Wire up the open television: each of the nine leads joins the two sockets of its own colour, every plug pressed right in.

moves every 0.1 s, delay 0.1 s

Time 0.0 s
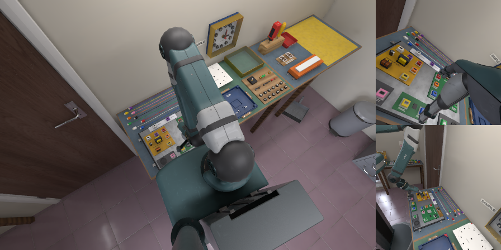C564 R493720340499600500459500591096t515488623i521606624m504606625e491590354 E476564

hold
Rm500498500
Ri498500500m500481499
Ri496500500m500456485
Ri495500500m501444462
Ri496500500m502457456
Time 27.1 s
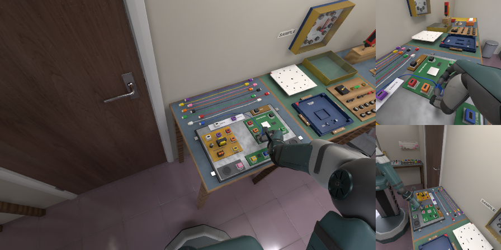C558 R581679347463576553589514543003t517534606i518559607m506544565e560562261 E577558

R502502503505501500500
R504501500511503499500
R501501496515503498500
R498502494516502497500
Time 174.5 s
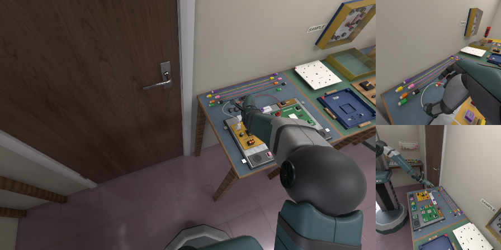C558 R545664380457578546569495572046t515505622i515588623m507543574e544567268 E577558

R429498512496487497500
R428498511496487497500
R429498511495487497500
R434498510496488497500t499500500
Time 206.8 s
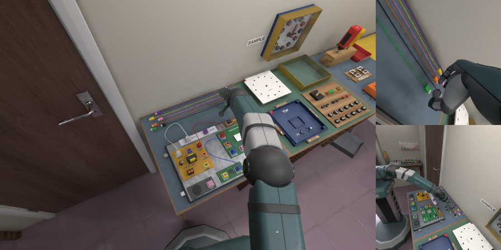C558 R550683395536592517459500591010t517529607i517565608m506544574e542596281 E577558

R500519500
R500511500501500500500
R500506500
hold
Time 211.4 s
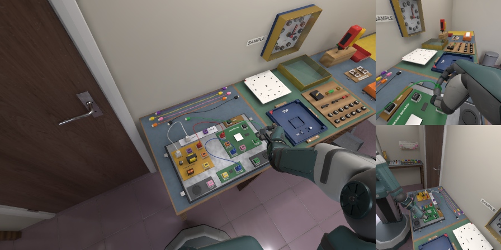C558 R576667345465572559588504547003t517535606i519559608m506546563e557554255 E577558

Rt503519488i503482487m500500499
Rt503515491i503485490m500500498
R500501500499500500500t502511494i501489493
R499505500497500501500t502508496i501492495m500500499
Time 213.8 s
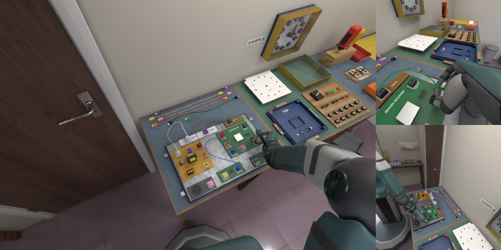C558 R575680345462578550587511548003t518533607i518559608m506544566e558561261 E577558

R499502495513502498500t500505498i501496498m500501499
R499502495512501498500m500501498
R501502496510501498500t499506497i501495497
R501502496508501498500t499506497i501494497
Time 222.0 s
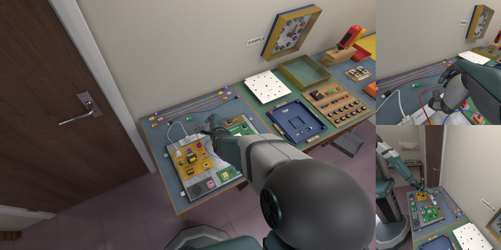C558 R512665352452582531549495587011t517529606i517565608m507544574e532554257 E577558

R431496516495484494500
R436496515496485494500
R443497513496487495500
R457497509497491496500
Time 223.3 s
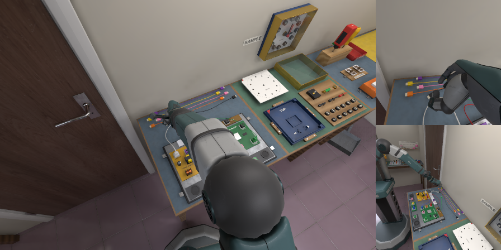C558 R475663360457590509520500598011t517529606i517565608m507544574e516562261 E577558

R502499500 B500500438
B500500434
B500500436
R500500499 B500500444
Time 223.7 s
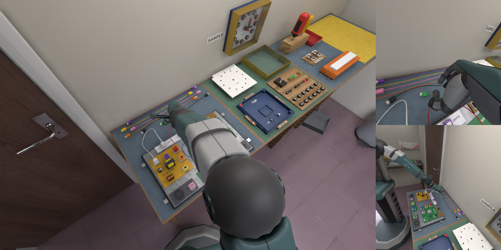C558 R475663360457590509520500598011t517529606i517565608m507544574e515562261 E577558

B500500458
B500500475
R499500500 B502500492
R498500500 B508500506
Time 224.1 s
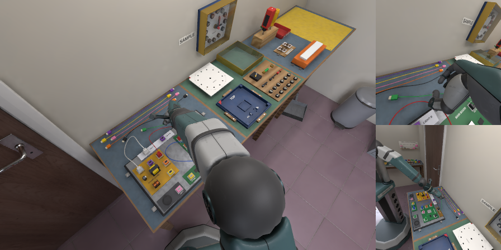C558 R475663360457590509520500598011t517529606i517565608m507544574e516562261 E577558

B519500517
B530501527
R502500500 B541501535
B550502541
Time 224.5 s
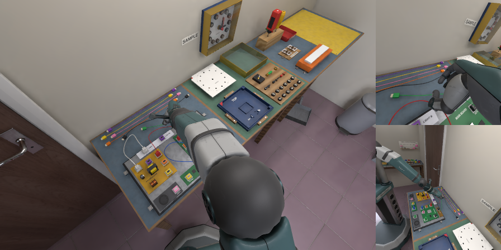C558 R474663360457590509520500598011t517529606i517565608m507544574e515562261 E577558

R500500500 B557502547
B563503552
B566503554
B568504556
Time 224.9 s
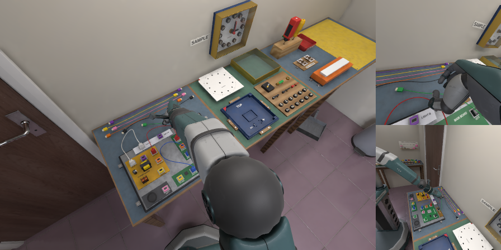C558 R474663360457590509520500598011t517529606i517565608m507544574e516562262 E577558

R500500499 B567504555
B565503552
B559503547
B553503544
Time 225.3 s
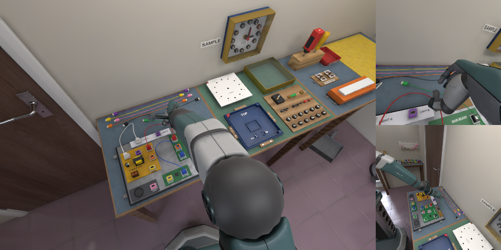C558 R474663360457590509520500598011t517529606i517565608m507544574e516562261 E577558

B546502537
B536501527
R501499501 B526501520
B514501512
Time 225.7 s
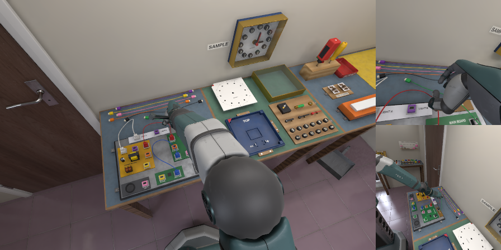C558 R474663360457590509520500598011t517529606i517565608m507544574e514562261 E577558

R499500500
hold
hold
hold
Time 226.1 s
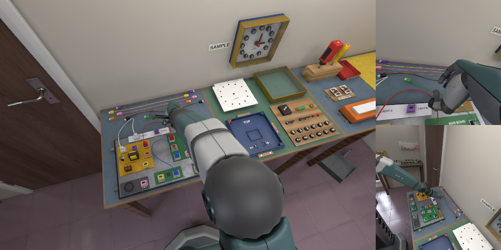C558 R474663360457590509520500598011t517529606i517565608m507544574e516562261 E577558

hold
R493505504500499500500 B500500500
R484511510500498500500
R474519517500497500500
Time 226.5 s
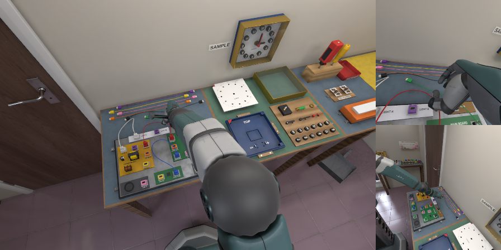C558 R472664362457590508519500598011t517529606i517565608m507544574e515563262 E577558

R467525521500497500500
R463528523501496501500
R464528524501496501500
R467528521
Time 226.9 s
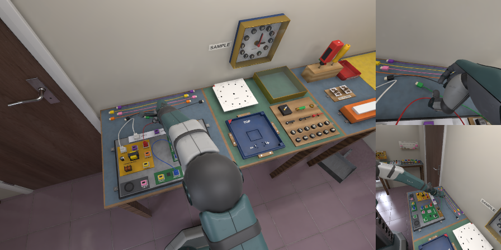C558 R458675370457590506514500599011t517529606i517565608m507544574e509578269 E577558

R473527517501498501500
R483525511501498500500
R491523506
R497518502
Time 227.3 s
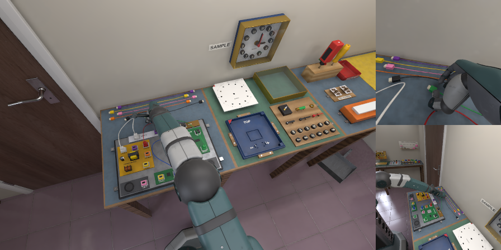C558 R449686377457590505510500599011t517529606i517565608m507544574e504597274 E577558

R499513501
R500508500
R500505500
hold
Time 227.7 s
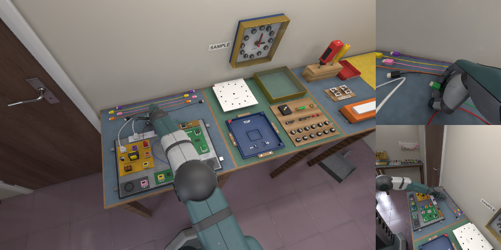C558 R448691377456590505510499599010t517529606i517565608m507544574e503603275 E577558

Rt500500501
hold
hold
Rt500504501i500495500
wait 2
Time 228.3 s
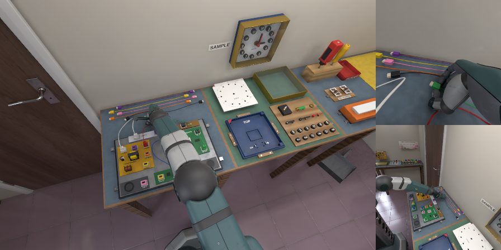C558 R448691377456590505510499599007t518531606i518562608m507544574e503603275 E577558

Rt500503500i501495500
Ri501495500
Rt500499500
Rt500504499i501495498
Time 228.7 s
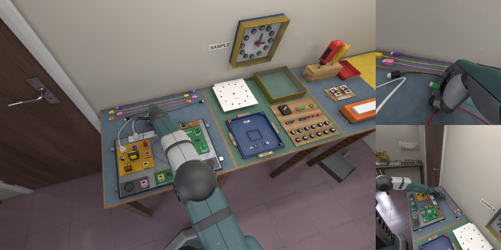C558 R448691377456590505510499599004t518532606i519558608m507544574e503603275 E577558

Rt501514493i502487492m500500497
Rt502523487i504481486
Rt502525485i503478483m500500497
Rm500500497
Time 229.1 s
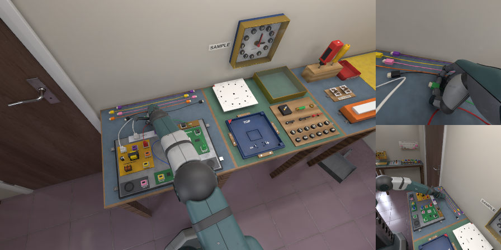C558 R448691377456590505510499599002t518533606i521557608m507544572e503603275 E577558

Ri504477482m500500497
Rt503525484m500500497
Rm500500497
hold
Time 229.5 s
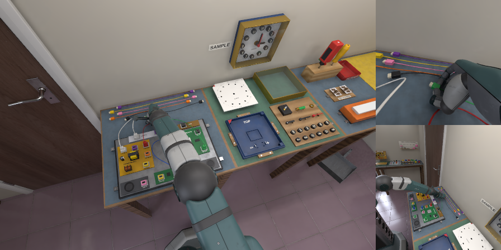C558 R448691377456590505510499599002t518534607i519558608m507544568e503603275 E577558

R501503500m500500497
R502498499
R503491499m500500497
R507481496501499498500t503523484i505478483
R512472491503495495500t502520487i504481486m500501497
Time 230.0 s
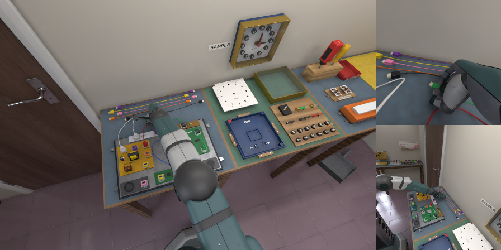C558 R448689377456590505510499599002t518534607i518558609m507544565e503601274 E577558

R519468484505491491500t502516490i504484489
R525468477507487487500t501513492i502486491m500501498
R530472468509483483500t501513493
R533480459511478478500t502515491i503484489
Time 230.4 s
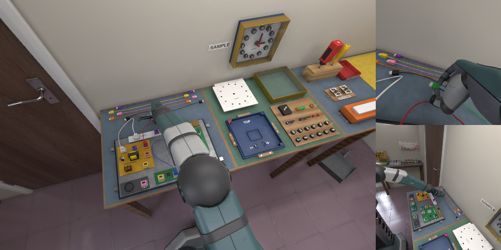C558 R456677371467594508498491600003t518534607i519558609m507545562e507583270 E577558

R535487452513474474500t502517490i500483488m500500501
R536491447514472471500t503520488i500481486
R537493445514471470500t504522486i504478483
R537494444514471470500t504524484i506476481
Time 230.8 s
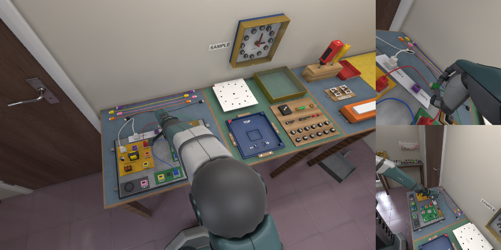C558 R472671352496598520459480589003t517534606i518558609m507545562e513562260 E577558

R537495445514472470500t504524483
R537495445514473470500
R533496452512477473500i506476481
R525497465508484480500
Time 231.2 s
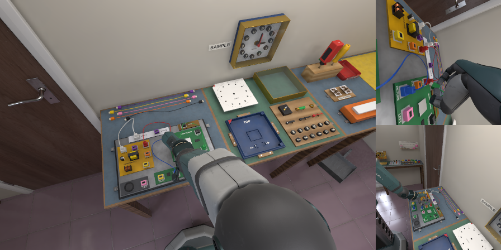C558 R489668330524586545421491560003t518534607i518558609m507545562e518548248 E577558

R516499480504490488500
R508500492502496494500
Rt502521486i505479484
Rt501518489i504482487m500501498
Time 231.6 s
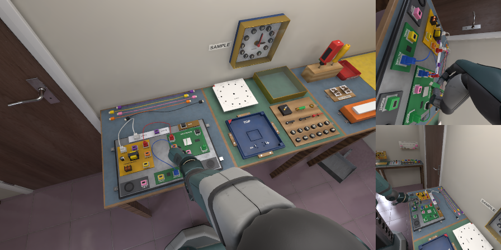C558 R496666320532575557411503546003t518534607i518558609m507545562e520544243 E577558

Rt500514492i503485490
Rt500511493i503487492m500500499
Rm500499501
hold
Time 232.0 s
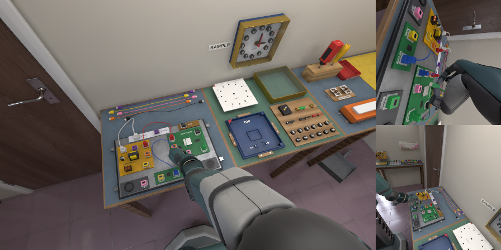C558 R497666320532575557411503546003t517534607i519558609m507546561e520544243 E577558

hold
hold
hold
B505500505
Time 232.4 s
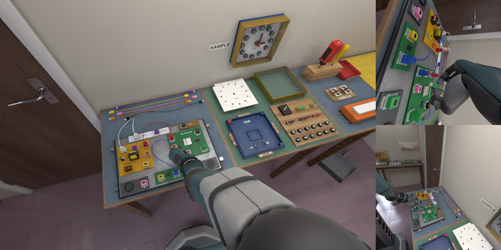C558 R497666320532575557411503546003t517534606i518558609m507545562e520544243 E577558

B514500513
B525501524
R501500500 B535501533
B544501540
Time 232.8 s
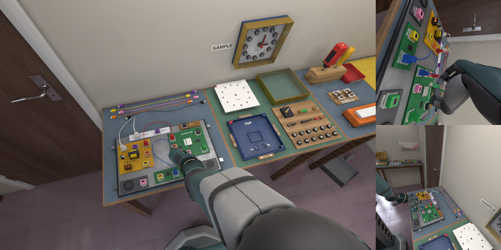C558 R497666320532575557411503546003t517534606i518558609m507545562e521544243 E577558

B552502547
R500500500500500500500 B558503556
B563503561
B566504562
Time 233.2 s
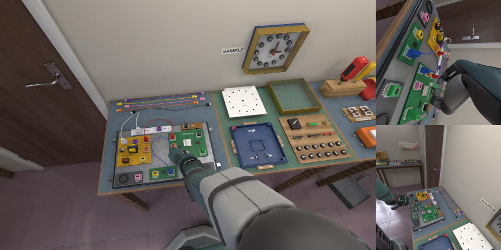C558 R496666320532575557411503546003t517534606i518558609m507545562e520544243 E577558

B569504565
B570504565
R499500500 B569504564
B565504562
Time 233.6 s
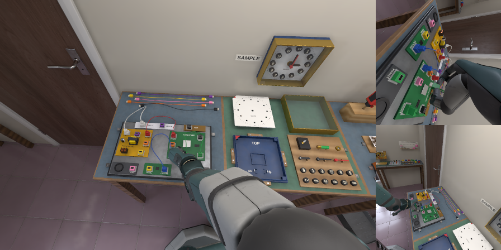C558 R496666320532575557411503546003t517534606i518558609m507545562e520544243 E577558

B561504558
B554503551
R500500500 B548502544
B540502536
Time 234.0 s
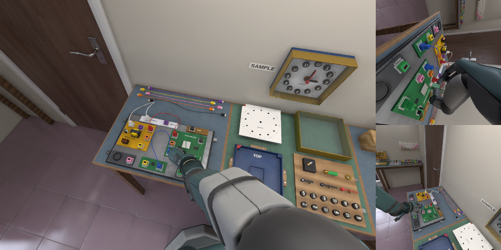C558 R496666320532576557411503546003t517534606i518558609m507545562e520544243 E577558

B530501529
B520501519
R499500500 B510501509
R501500500 B502501510
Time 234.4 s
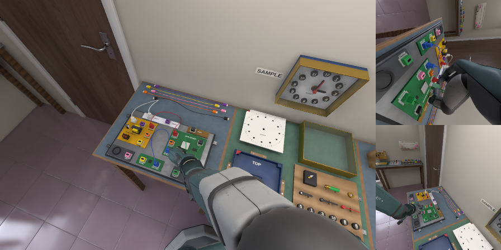C558 R496666320532576557411503546003t517534606i518558609m507545562e520544243 E577558

B499501522
R499500500 B499501539
R499500500 B500501545
B500501536
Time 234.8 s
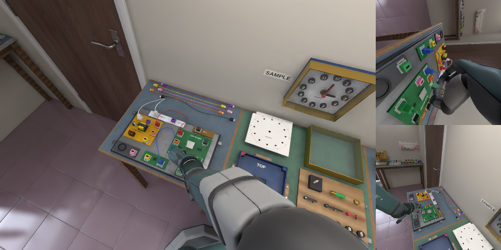C558 R497666320532575557411503546003t517534606i518558609m507545562e520544243 E577558

B500501517
R501499500
hold
hold
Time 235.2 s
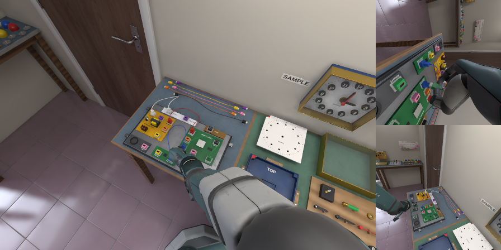C558 R497666320532575557411503546003t517534606i518558609m507545562e520544243 E577558

hold
hold
R503500495497501499500t500509496i502489493m500500501
R506501490494501499500t500507497i502491494
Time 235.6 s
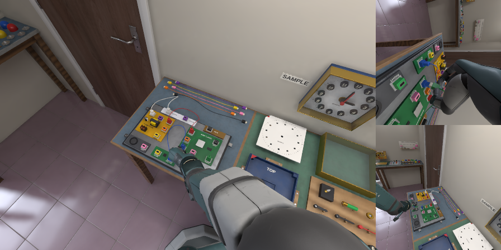C558 R496666320532575557411503546003t517534606i518558609m507545562e520544243 E577558

R509503486492502498500t499505497i502492495
R510507484491502498500i502493495
R507514488493501498500t500504498i501494496
R504520493t500503498
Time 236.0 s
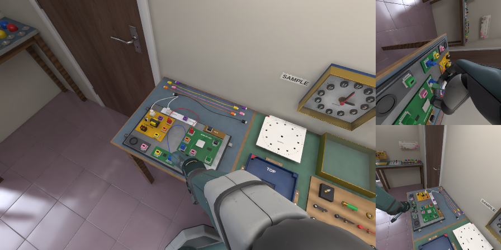C558 R500668315535580548412510547003t516534606i519558609m507545563e522542241 E577558

R502519497t500503499i500495497
R501513499m500500501
R500506499
Rt501502499
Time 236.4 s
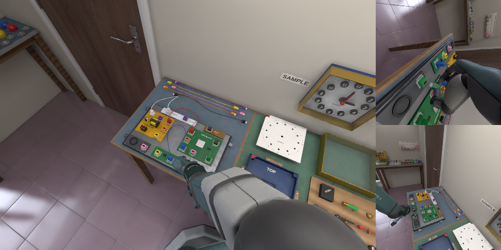C558 R501675313536581546413513547003t516533606i518558609m507545563e520546245 E577558

Rm500500501
Rm500499502
R500500500
R500502498503500501500
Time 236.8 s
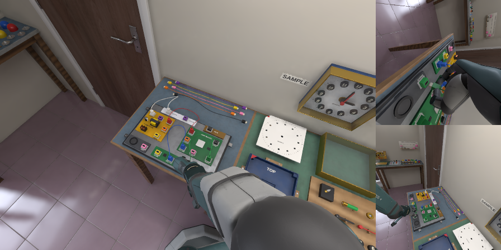C558 R501676313536581546413513547003t517533607i518558608m507545564e520546246 E577558

R500504496506499502500
R499505496506499501500
R500506499
R501504502502500500500
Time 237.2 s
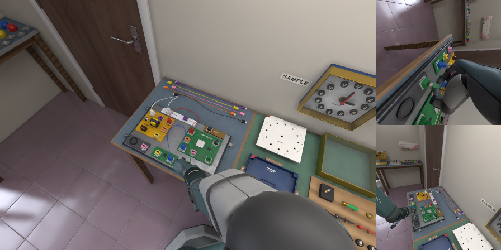C558 R501677312535579551412508547003t517533607i518558608m507544565e519547247 E577558

R501502504502500501500
R499502503503500501500
R497502502504499501500
R499501498506499501500
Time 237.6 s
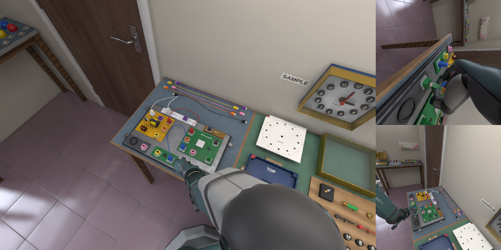C558 R501678313534577554412506547003t517533607i518558608m507544565e519549249 E577558

R502500495508499502500t501503498
R501501495508499502500t501504498i501494497m500500499
R499502496507499502500t501505498m500501499
R499502496506499502500i502493496m500501498
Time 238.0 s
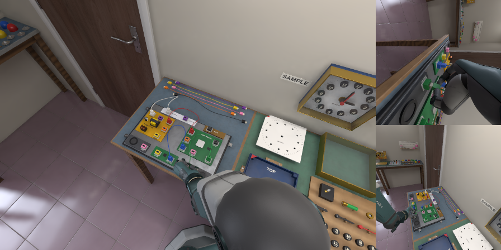C558 R500678312531572562411499546003t516533606i518558608m507544565e518551252 E577558

R501502495506499501500t501506497
R501502496506499501500i502492496
R500502496505500502500i501492496m500500499
R500502497504500502500
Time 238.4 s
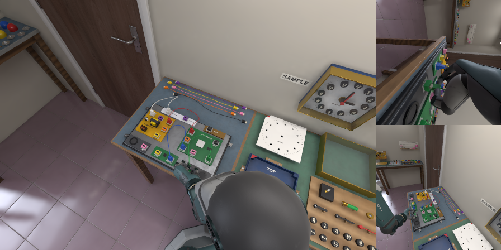C558 R500678311529567568411493544003t516534606i519558608m507545563e516554254 E577558

hold
hold
hold
R501501500497501501500
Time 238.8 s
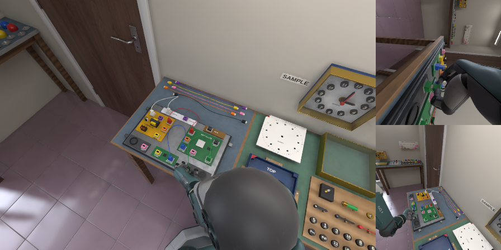C558 R500678310527565571411490544003t516534606i519558609m507545563e515556256 E577558

R502501500495502502500t503512494i502487492m500500501
R502502499501499499500t504520488i504480485m500500502
R501502499508496496500t505524485i505476482m500500501
R501503499504498497500t505524484i505476481
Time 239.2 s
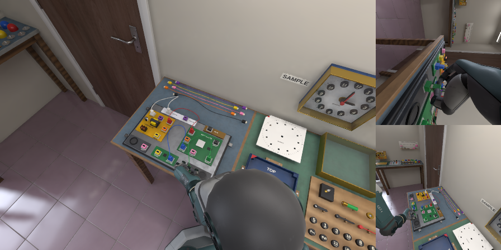C558 R500678310528566569411490545003t516534606i519558608m507545564e516555255 E577558

R501503500498501501500m500500499
R501504500496502502500
R501506500t505524484m500500499
R501507500
